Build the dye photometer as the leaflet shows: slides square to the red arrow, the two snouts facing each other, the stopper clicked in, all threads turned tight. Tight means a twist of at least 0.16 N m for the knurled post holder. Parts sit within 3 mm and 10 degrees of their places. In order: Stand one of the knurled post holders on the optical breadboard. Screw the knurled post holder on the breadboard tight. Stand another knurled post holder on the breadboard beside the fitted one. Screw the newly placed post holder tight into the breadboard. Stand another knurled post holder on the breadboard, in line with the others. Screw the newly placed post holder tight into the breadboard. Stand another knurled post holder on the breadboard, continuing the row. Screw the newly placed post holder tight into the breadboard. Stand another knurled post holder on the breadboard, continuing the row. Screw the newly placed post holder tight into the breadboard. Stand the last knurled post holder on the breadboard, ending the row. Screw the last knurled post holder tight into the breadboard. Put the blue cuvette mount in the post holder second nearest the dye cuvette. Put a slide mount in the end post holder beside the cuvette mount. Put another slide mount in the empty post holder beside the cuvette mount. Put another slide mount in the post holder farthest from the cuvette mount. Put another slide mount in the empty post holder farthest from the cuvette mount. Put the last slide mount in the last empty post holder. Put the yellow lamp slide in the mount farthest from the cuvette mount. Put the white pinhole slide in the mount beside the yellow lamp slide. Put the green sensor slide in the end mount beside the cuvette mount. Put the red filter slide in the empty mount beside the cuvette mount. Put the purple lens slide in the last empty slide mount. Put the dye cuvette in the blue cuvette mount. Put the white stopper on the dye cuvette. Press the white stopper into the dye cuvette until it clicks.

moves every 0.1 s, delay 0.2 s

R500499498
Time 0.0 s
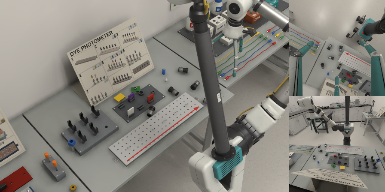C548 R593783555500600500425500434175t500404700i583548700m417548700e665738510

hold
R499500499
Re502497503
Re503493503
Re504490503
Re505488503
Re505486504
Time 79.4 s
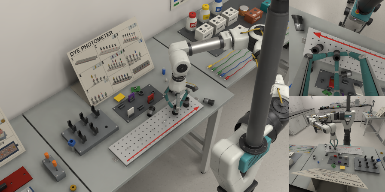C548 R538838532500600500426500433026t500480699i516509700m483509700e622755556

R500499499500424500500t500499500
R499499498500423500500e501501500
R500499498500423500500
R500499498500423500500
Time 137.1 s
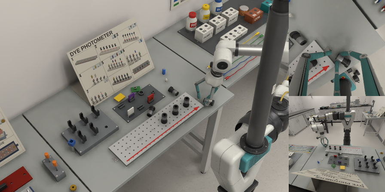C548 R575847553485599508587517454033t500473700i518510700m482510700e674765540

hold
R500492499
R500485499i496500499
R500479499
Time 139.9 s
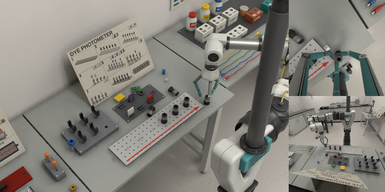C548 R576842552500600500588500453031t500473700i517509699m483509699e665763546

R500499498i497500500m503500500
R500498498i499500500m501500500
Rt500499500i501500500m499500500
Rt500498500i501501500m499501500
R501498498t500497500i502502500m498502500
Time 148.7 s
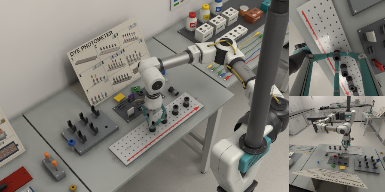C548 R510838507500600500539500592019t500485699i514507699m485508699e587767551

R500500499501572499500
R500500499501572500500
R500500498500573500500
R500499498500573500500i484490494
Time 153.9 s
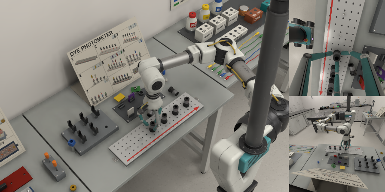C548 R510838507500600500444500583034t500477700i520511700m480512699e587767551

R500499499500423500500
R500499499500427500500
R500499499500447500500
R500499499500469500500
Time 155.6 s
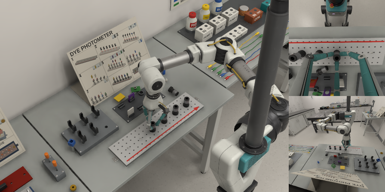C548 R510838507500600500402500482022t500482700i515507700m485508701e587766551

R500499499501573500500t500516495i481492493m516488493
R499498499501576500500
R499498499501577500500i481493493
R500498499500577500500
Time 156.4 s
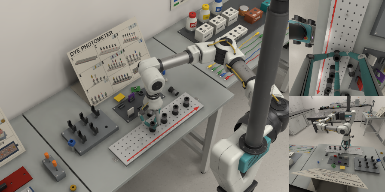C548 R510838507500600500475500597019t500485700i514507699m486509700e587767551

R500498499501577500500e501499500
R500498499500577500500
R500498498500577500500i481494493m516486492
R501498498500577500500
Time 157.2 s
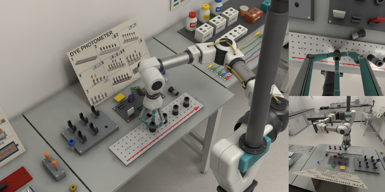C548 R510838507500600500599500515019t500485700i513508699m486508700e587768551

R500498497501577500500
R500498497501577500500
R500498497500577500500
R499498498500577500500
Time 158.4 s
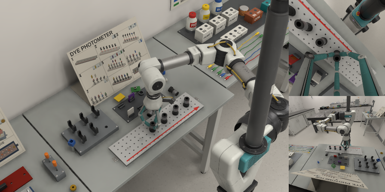C548 R510838507500600500431500428019t500485700i513508699m486508700e587770551

hold
hold
hold
R499498499500499500500t500511496i486495495m513490494
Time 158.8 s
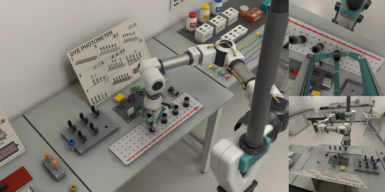C548 R510838507500600500419500442019t500485700i513508699m486508700e587770551

R499498499500498500500t500504499i495498499m504497499
R499498499500495500500t500499500i501500500m499500500
R499498499500489500500t500499500i501501500m499501500
R499498499500471500500t500499500i501501500m498501500
R499498499500451500500t500499500i501501500m498501500
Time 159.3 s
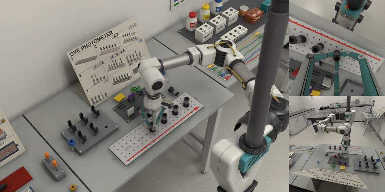C548 R510838507500600500420500439022t500483700i515508700m484509700e587770551

R500499499500435500500t500495500i504503500m496503500
R500499499500428500500t500494500i505503500e502496501
R500499499500425500500
R500499499500424501500t500499500
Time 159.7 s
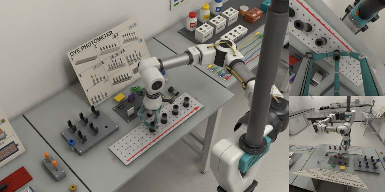C548 R510838507500600499460500408030t500479700i518510700m481511700e587769551

R500499498500423501500
R500499498500423501500
R500499499500423500500
R500499499500424500500
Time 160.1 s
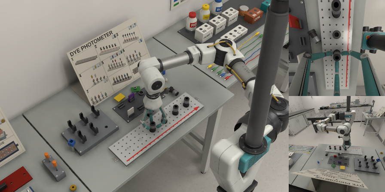C548 R510838507500600499541500409035t500476700i520512700m480512700e587768551

R500499499500424500500
R500499498500424500500
R500499498500423500500e501496501
R500499498500423500500
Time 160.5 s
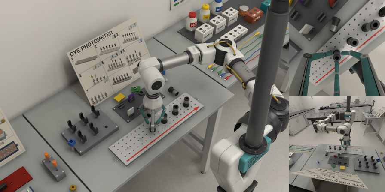C548 R510838507500600500595500468035t500476700i520512700m480512700e587768551

R500499499500423500500
R500499499499424500500
R500499499499424500500
R500499499499424500500
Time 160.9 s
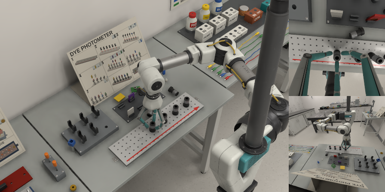C548 R510838507500600500587499549035t500476700i520512700m480512700e586767551

R500499498500423501500
R500499498500423501500
R500499499500423500500e503497501
R500499499500424500500
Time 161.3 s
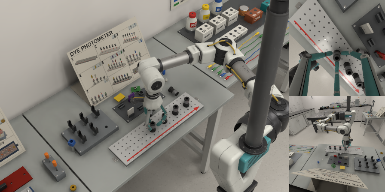C548 R510838507500600500523500597035t500476700i520512700m480512700e587767551

R500499499500424500500
R500499498500424500500
R500499499500423500500
R500499499500423500500
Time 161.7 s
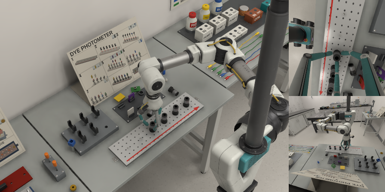C548 R510838507500600500444500583035t500476700i520512700m480512700e587766551

R500499499500423500500
R500499499500428500500
R500499499500447500500
R500499499500469500500
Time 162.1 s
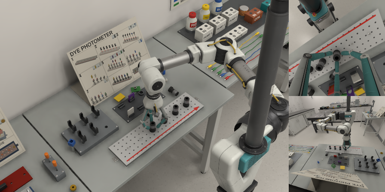C548 R510838507500600500401500514035t500476700i520512700m480512700e587766551

hold
hold
hold
hold
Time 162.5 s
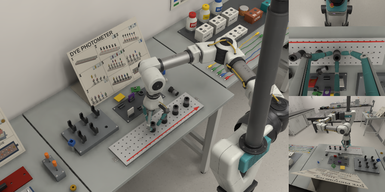C548 R510838507499600500403499477035t500476700i520512700m480512700e587766551

Rt500504500i497498500m503498500
R500499498500501500500t500507500i495497500m505497500
Rm505497500
R500499498500502500500t500507500i495497500m505497500
R500499498500503500500t500503500i495497500m505497500
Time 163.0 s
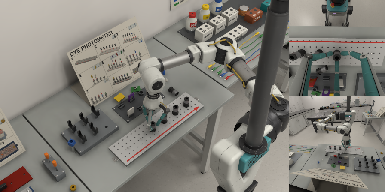C548 R510838507500600500403500477025t500482700i517510700m484510700e587766551

R499499499500508500500t500501499m501499499
R499499499500526500500t500507497i494496497m508495497e500498500
R500499499500547499500t500513495i488493494m514492494
R500499498500564500500i487494495
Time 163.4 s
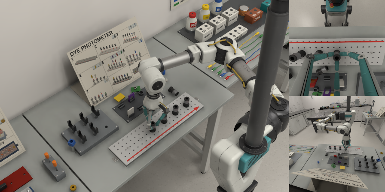C548 R510838507500600500402499483022t500483700i514508700m485509700e587766551

R500498498501573500500m512492495
R499498498501576500500
R499498498500577500500t500513497i485492495m514490495
R499498498500577500500t500511497i486493495m512491495
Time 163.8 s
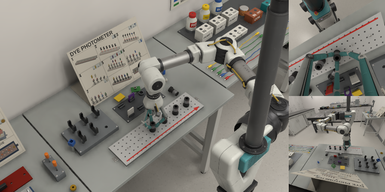C548 R510838507500600500412500547019t500484699i514508699m486509699e587766551

R499498499500577500500t500513496i485493494m514491494
R499498499501577500500t500514496i484491494m516490494e501499500
R499498499501577500500t500513496i486492495m515491495
R500498499501577500500t500514496i484491494m516490494
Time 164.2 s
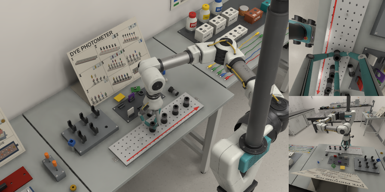C548 R510838507500600500475500597019t500484700i514508699m486508700e587767551

R500498499500577500500t500515495i482490493m518489493
R500498499500577500500
R500498499500577500500t500511497i487493495m513492495
R500498499501577500500e501500501
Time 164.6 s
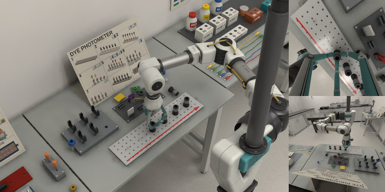C548 R510838507500600500555500583019t500485700i514508699m486508700e587767551

R500498499501577500500
R500498499501577499500m512491495
R500498499500577500500
R500498499500577500500
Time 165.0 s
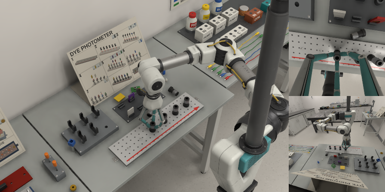C548 R510838507500600500599500515019t500485700i514508699m486509700e587767551

R500498499500577500500
R500498498500577500500
R500498498500577499500e501500500
R500498498500577499500
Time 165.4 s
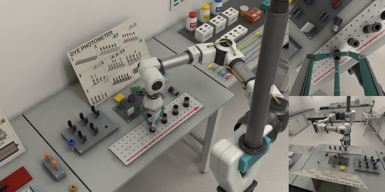C548 R510838507500600500577500437019t500485700i514508699m486509700e587769551

R500498498500577499500
R500498498501577500500
R500498498501577500500t500512496i485493495m513491495
R500498498501577500500t500511496i486494495m512492495
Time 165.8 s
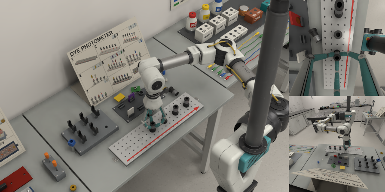C548 R510838507500600499505499400019t500484700i514508699m486508700e587769551

R500498498500573500500
R500498498500554500500t500512496i485493494m513492495
Rt500513495i483492493m514491494
Rt500515495i481491493m516490493
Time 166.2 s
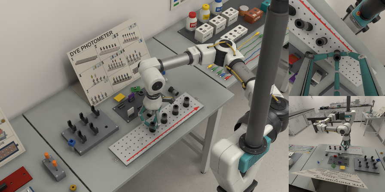C548 R510838507500600500431500428019t500484700i514508699m486508700e587770551

Rm517489493
hold
hold
Rt500511497i486493495m513492495
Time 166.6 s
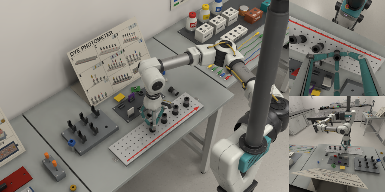C548 R510838507500600500419500441019t500485699i514508699m486508699e587770551

R500498498500498500500t500504499i495498499m504497499
R500498498500495500500t500499500i501500500m499500500
R500498498500490500500t500499500i501501500m499501500
R500498498500472500500t500499500i502501500m499501500
R500498499500452500500t500498500i502501500m499501500e502496501
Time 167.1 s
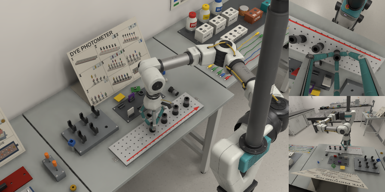C548 R510838507500600500421500439022t500483700i515508700m484508700e587770551

R500499499500436500500t500495500i505503500m496503500
R500499499500428500500t500495499
R500499499500425500500
R500499499500424500500t500499500
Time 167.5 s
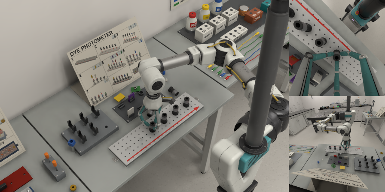C548 R510838507500600500460500409030t500478700i519511700m482511700e587769551

R500499499500424500500
R500499499500424500500
R500499499500424500500
R500499499500424500500
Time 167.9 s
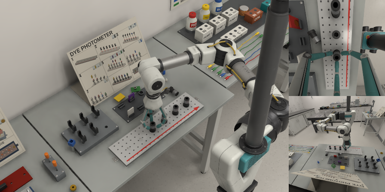C548 R510838507500600500539500408034t500476700i520512700m480512700e587768551

R500499499500425500500e501496501
R500499499500428500500
R499499498500447501500
hold
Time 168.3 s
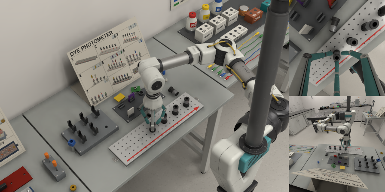C548 R510838507501600500594499466034t500476700i520512700m480512700e587767551

R500499498500487500500
hold
hold
R500499499500500500500
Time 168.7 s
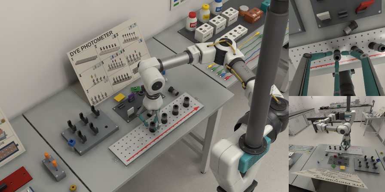C548 R510838507500600500600500502034t500476700i520512700m480512700e587767551

Rt500503500i497498500m504498500
Rt500506500i495497500m506497500
R500499499500501500500m506497500
Rt500506500i495497500m506496500
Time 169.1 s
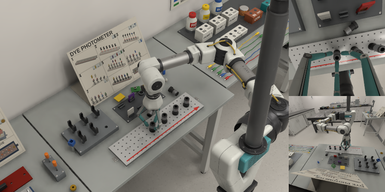C548 R510838507500600500600500502028t500480700i518510700m483510700e587767551

R500499499500502500500t500506500i495497500m501499499
R500499499500503500500t500501500i498499500m503498499
R500499499500507500500t500509496i488493495m515491494
R500499498500523500500t500517493i479488490m524486490
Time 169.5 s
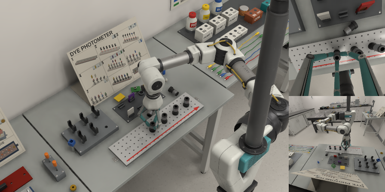C548 R510838507500600500600500501022t500484700i515509700m485509700e587767551

R500499498500540500500t500518493i478487490m524485489
R500499499500554500500i478488491
R500498499501561500500m521484490
R500498499501563500500
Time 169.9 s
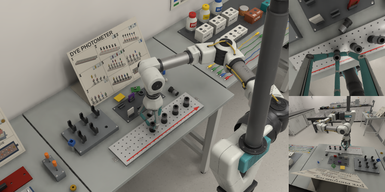C548 R510838507500600499595500467018t500485699i514508699m488509700e587768551

R500498499501564500500
R500498499500564500500e501500500
R500498499500564500500
R500498499500564500500
